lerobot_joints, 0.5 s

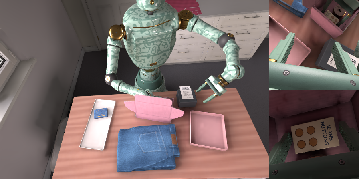R joints 50 25 -61 88 -142 68 -34, 526 -33 20, 24 52 -82, 90 -44 -1, 89. L joints 85 41 -73 74 -91 85 -83, 593 167 236, 6 -67 -74, -100 -9 1, 71. Torso joints 314. Base. Camera 1026 -255 1038, -59 5 -81, 20 97 -9
{"right_j1.pos": 49.9, "right_j2.pos": 24.9, "right_j3.pos": -60.9, "right_j4.pos": 87.7, "right_j5.pos": -141.7, "right_j6.pos": 67.8, "right_j7.pos": -34.4, "right_grip.pos": 81, "left_j1.pos": 85.5, "left_j2.pos": 41.4, "left_j3.pos": -72.7, "left_j4.pos": 73.9, "left_j5.pos": -91.1, "left_j6.pos": 85.3, "left_j7.pos": -82.9, "left_grip.pos": 65, "t1.pos": 313.8, "forward.pos": 0.0, "left.pos": 0.0, "turn_left.pos": 0.0}

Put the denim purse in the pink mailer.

{"right_j1.pos": 51.4, "right_j2.pos": 31.2, "right_j3.pos": -58.4, "right_j4.pos": 100.3, "right_j5.pos": -144.5, "right_j6.pos": 75.4, "right_j7.pos": -30.3, "right_grip.pos": 81, "left_j1.pos": 85.5, "left_j2.pos": 41.4, "left_j3.pos": -72.7, "left_j4.pos": 73.9, "left_j5.pos": -91.1, "left_j6.pos": 85.4, "left_j7.pos": -82.9, "left_grip.pos": 65, "t1.pos": 313.6, "forward.pos": 0.0, "left.pos": -0.1, "turn_left.pos": 0.0}
